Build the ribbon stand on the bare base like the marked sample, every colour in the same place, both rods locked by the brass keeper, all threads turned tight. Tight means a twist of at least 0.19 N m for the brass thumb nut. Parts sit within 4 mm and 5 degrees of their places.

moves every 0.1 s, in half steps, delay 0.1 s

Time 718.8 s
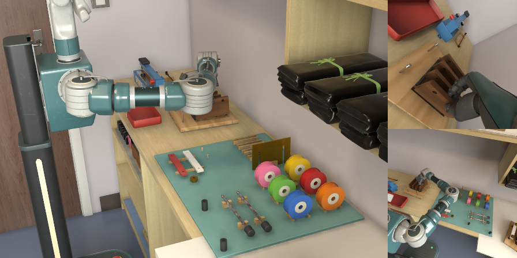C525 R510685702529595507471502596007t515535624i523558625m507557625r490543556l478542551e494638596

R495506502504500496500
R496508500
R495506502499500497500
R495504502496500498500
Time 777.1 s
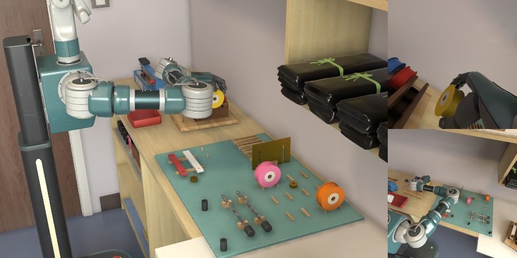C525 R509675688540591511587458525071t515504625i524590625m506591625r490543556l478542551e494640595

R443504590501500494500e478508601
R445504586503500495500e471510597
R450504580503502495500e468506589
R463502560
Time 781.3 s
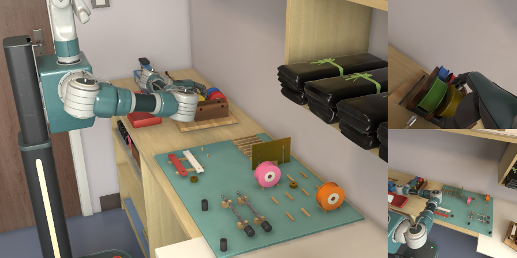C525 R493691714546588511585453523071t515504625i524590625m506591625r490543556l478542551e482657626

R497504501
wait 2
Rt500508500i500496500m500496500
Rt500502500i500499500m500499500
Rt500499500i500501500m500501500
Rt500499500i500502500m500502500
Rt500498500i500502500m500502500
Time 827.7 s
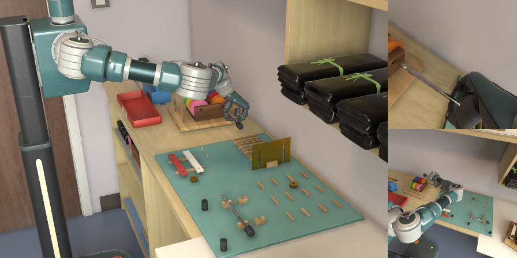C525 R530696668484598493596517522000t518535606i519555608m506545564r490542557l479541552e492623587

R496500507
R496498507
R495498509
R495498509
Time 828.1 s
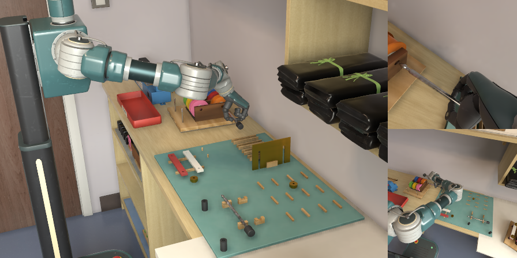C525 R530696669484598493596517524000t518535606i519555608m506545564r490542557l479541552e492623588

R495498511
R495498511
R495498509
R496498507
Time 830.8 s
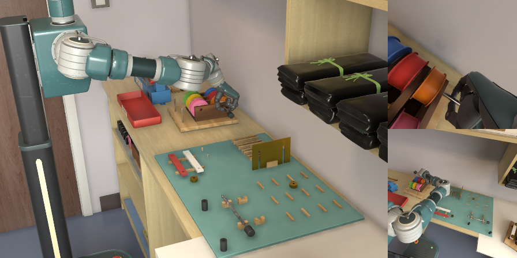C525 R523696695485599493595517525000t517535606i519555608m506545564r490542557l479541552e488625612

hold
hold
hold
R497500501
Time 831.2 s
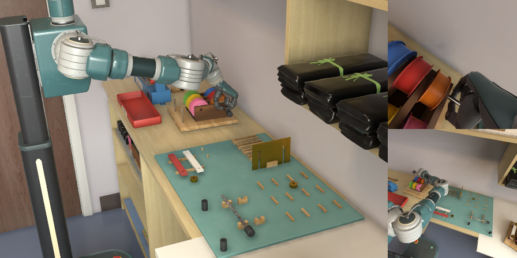C525 R522696697485599493595517525000t517535606i519555608m506545564r490542557l479541552e487625614

hold
R497500501
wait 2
R497500501t500501500i500498499
Rt500500501i500499500
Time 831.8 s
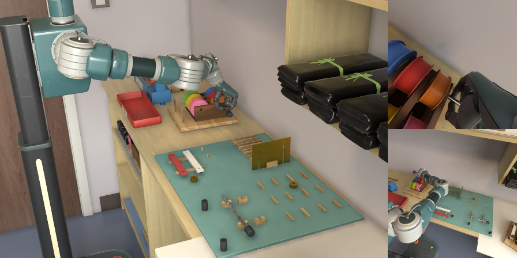C525 R522696697485599493595516525000t517535606i519555608m506545564r490542557l479541552e487625614

Rt500499500i500501500
Rt500498500i500502500
Rt500497500i500503500
Rt500497501i499503500
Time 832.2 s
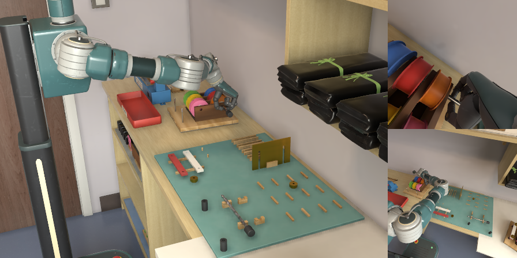C525 R522696697485599493595517525002t517533606i519557608m506545564r490542557l479541552e487625614

Rt500496500i499506500m500499504r500498502l500499502
Rt500499500m500499507r500499504l501498503
Rt500500499m500499507l501498503
Ri500502500m500500506r500500502l501498503
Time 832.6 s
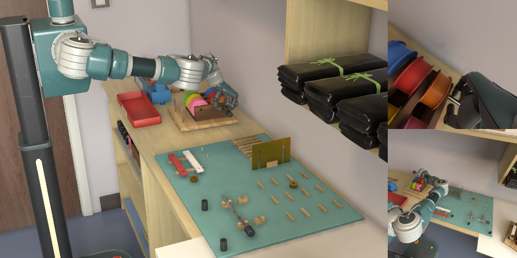C525 R522697697485599493595517525008t517529607i518561608m506544566r490541558l478541553e487625614

R496490498m500500502r500500502l500499503
R497474496m500500502r500500502
R499466479502500496500r500500502
R499474450505500491500r500500502l500500501e521480437
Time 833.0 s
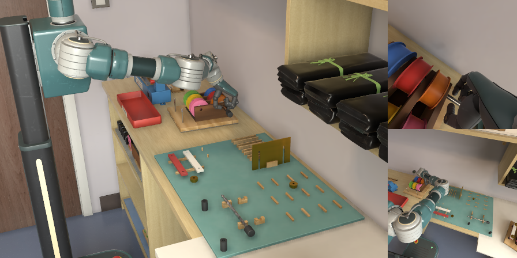C525 R522694697485599493595517525009t517530606i518564608m506543573r490541563l479538557e488624613

R499486423505500485500r500500502l500500501
R499490410507498481500r500500502l500500501
R500504421505498485500l500501501
R499524448505500491500r500499501
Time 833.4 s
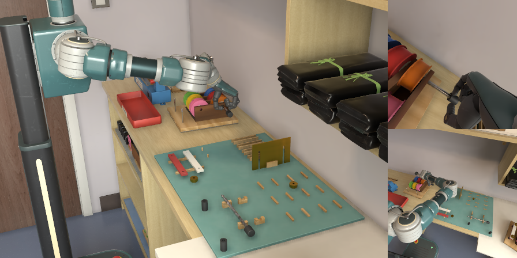C525 R523690682495600498596505526009t517530606i518564608m506543574r490541565l478538559e492621596

R496532487503500495500
R490524520
R486510540e498504539
R485504548
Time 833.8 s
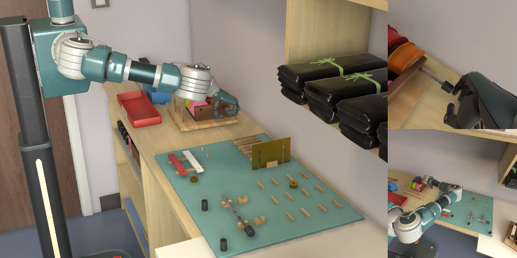C525 R523695676500600500597500526009t517530606i518564608m506543574r490540566l478539559e491625590

R484500550
R485500548
R485498542
R489498530i500499500
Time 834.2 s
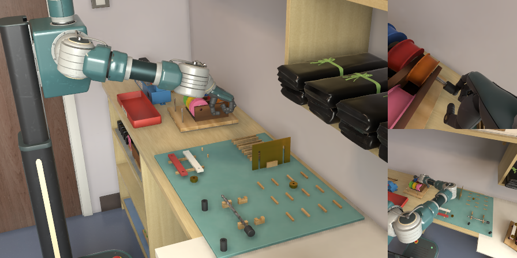C525 R520696687500600500597500526009t517530606i518564608m506543574r490540566l478539559e490626600

R492500521
R494500517
R495500513
hold
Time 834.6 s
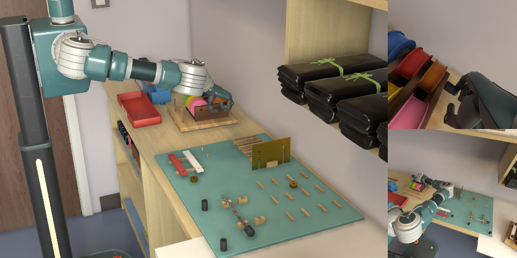C525 R518696692500600500597500526008t517530606i518564608m506543574r490540566l478539559e489627605

R496500503
hold
hold
R498482495e505484494
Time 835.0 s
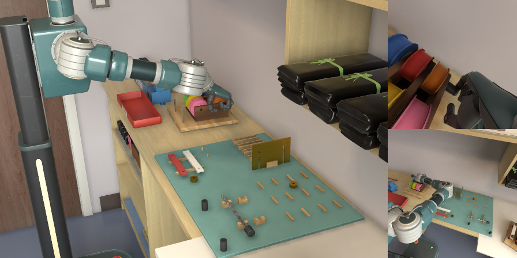C525 R518696693500600500597500526008t517530606i518564608m506543574r490540566l478539559e489627606

R502468483
R501470458
R499482432499498502500
R501494409
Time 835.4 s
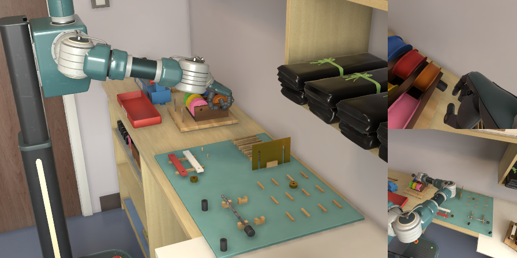C525 R518691687500600500596500526008t517530606i518564608m506543574r490540566l478539559e491623601

R502502395e504490399
R499508392499500502500e498488398
R498506394498498504500e491486399
R498508394e483492402
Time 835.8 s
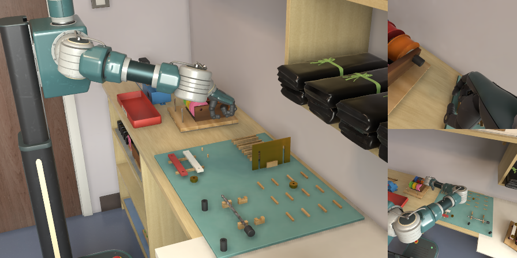C525 R519691664499600500596501527008t517530606i518564608m506543574r490540566l478539559e492621580

R500508394e476490401
R501508393e469488401
R501506393499498502500e463484405
R499508392e457484409
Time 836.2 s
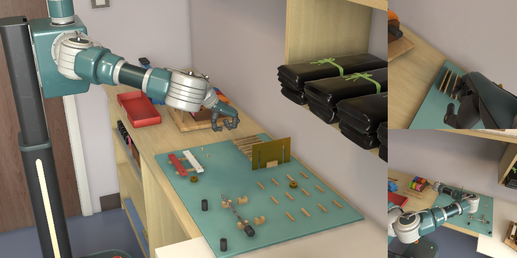C525 R519693640498600499596502528008t517530606i518564608m506543574r490540566l478539559e487619558

R498506394
R500506394499500502500
R501506393498498504500
R501506393
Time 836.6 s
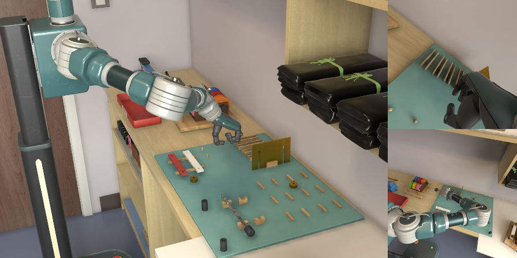C525 R520695617497600499596504529008t517530606i518564608m506543574r490540566l478539559e476616538

R501508393
R498508394499500502500
R501506393
R501506393499498502500
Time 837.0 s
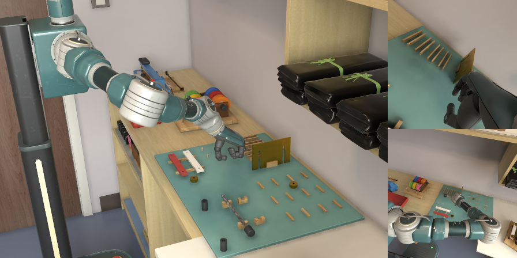C525 R520696593495600498595505530008t517530606i518564608m506543574r490540566l478539559e462612523

R500506394
R500506394
R501508393499500502500
R501508393499498502500
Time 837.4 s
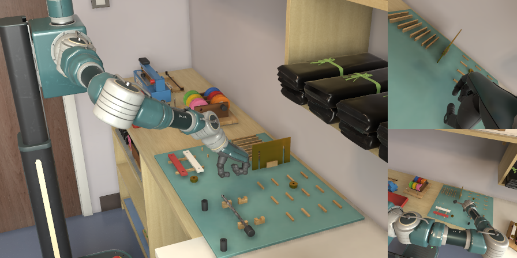C525 R520698569494600498595506531008t517530606i518564608m506543574r490540566l478539559e449607513

R501506393499498502500
R500506394
R500506394499498502500
R498506398
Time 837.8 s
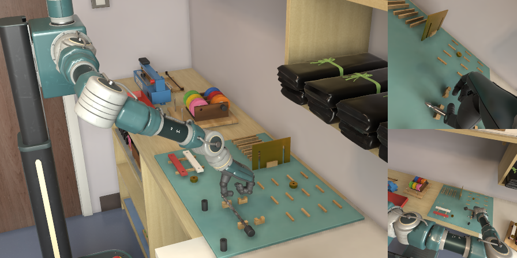C525 R521700545493600497595507531008t517530606i518564608m506543574r490540566l478539559e440604509

R500506408
R499508432
R498510461
R498506486
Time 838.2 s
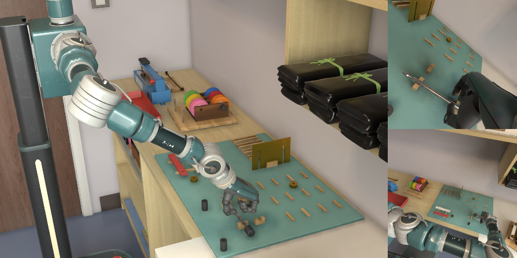C525 R521701526493600497595508532008t517530606i518564608m506543574r490540566l478539559e437603508

R498500499
hold
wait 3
R496496504
hold
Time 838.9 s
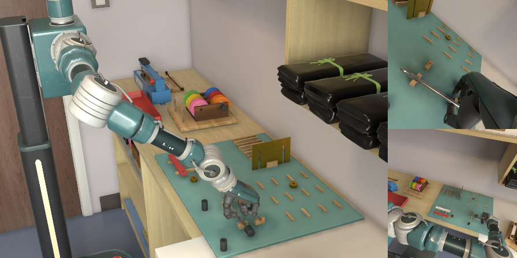C525 R521702525493600497594508532008t517530606i518564608m506543574r490540566l478539559e437603508

hold
hold
R500508504500498500500
R500518504
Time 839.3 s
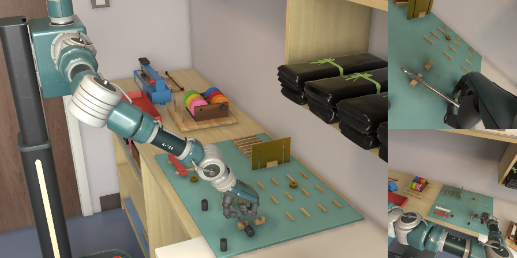C525 R521702525493600497594508532008t517530606i518564608m506543574r490540566l478539559e437603508

R499520502
R498518504
hold
R496500503
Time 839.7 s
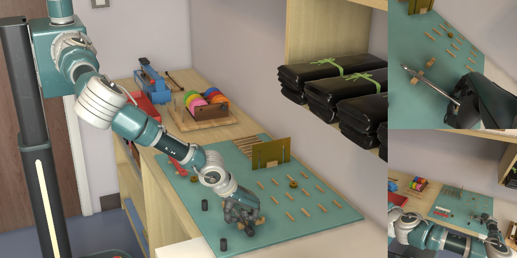C525 R522707525492600497594508533008t517530606i518564608m506543574r490540566l478539559e440604509

hold
Rt500505500i500495500
hold
R498498504i501495500
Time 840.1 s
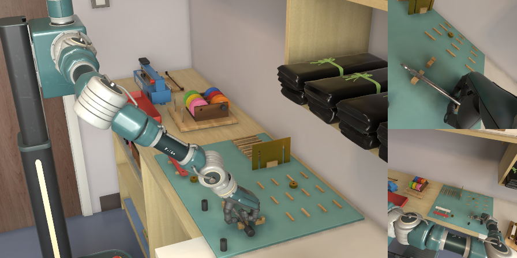C525 R522706525493600497594508533005t517532606i518561608m506543574r490540566l478539559e440605509

Ri501495500
Rt500501500i501495500
Rt500497500i500495500
Rt500500499i500498498
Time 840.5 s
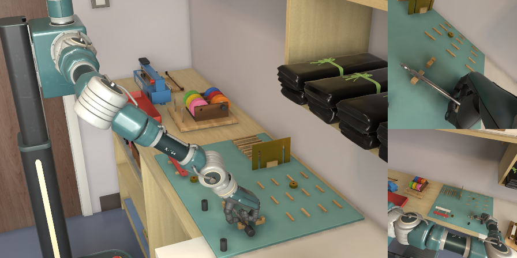C525 R522707525493600497594508533000t517534606i519556609m506543574r490540566l478539559e440605509

Rt501503498i501498497m500500497r500500497l501500498
hold
Rt500504499i500497499m500500497r500500497l501500497
Rm500500497r500500497
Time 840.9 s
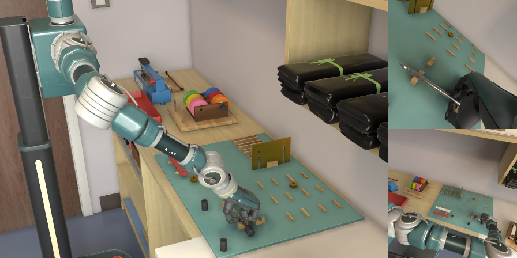C525 R522707525493600497594508533000t518535605i519556607m506543571r490540563l479539558e440605509

Ri500496499m500500497r500500497l500500498
Rt501504499m500500497r500500497l500500498
R497486505i501496498m500500497l500500498
R496468507
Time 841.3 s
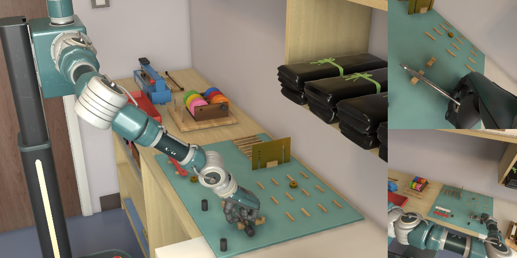C525 R522706525493600497594508533000t518535606i519555608m507543567r491540560l479539555e440605509

R494462529t500504498m500501498r499501498l500501498
R491470563497500501500
R491480589497502501500
R489488602r500502499l500501499
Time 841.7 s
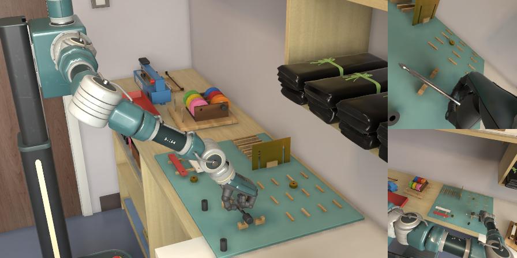C525 R521700534492600496594509533000t517535606i519555608m507544565r490540558l478540553e437603508

R489494606500504500500
R489494606
R489494606
R487494605498502499500
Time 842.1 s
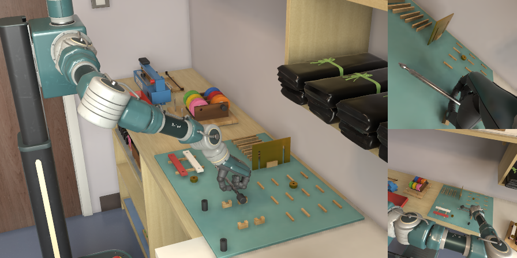C525 R519699557492600496595509531000t517535606i519555608m507544565r490542557l478541552e441605510

R487494605498504499500
R490496605501504498500
R490496605e558520536
R487494605500502500500
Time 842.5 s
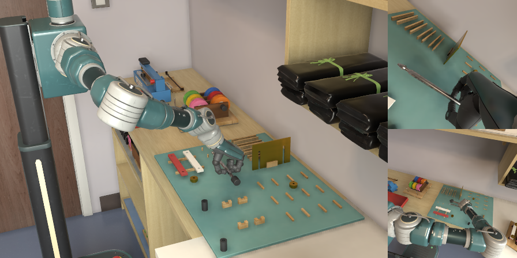C525 R517698580493600496595508529000t517535606i519555608m507544565r490542557l478541552e451610515

R490492605498504499500
R488496604
R488496604500502500500
R487494605500502500500
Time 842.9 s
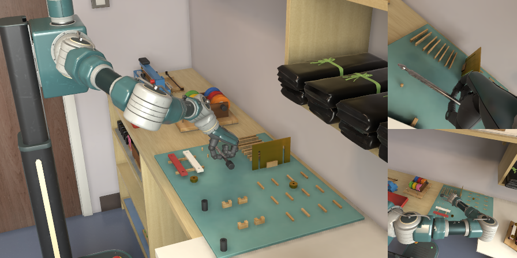C525 R515698603493600495596508527000t517535606i519555608m507544565r490542557l478541552e464615525

R487494605e560524573
R489494606500502500500
R490494605500504500500
R488494604
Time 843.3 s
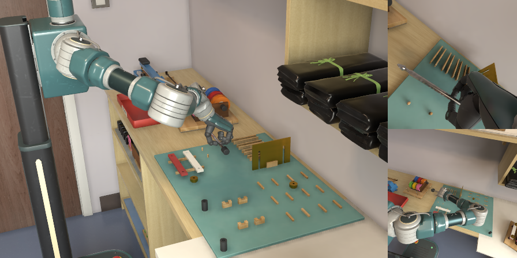C525 R512697626492600495596509525000t517535606i519555608m507544565r490542557l478541552e477621541

R488494604498502499500e542520593
R488496604498502499500e538516598
R489494597e528516591
R489494584501502498500e518514579
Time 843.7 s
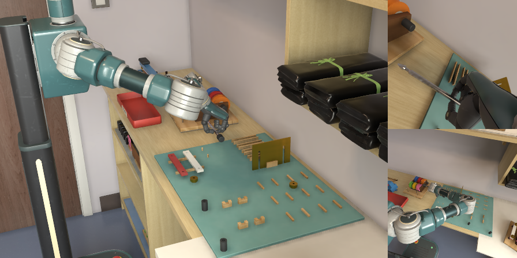C525 R510696648492600495597509523000t517535606i519555608m507544565r490542557l478541552e486626561

R489496566
R489498548
R492498529
R495498513
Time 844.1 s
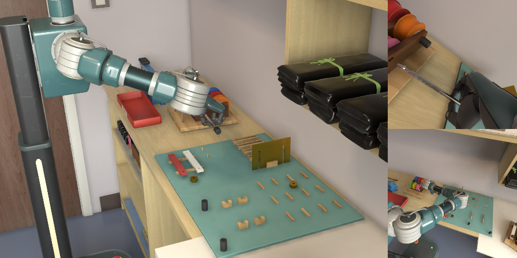C525 R509696661493600495597508522000t517535606i519555608m507544565r490542557l478541552e489629575

hold
hold
hold
hold
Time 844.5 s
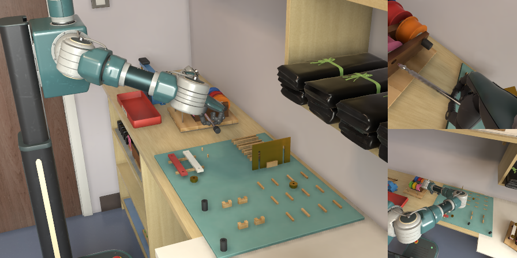C525 R508696662493600495597508523000t517535606i519555608m507544565r490542557l478541552e489629577

hold
R498500499
R499500497
hold
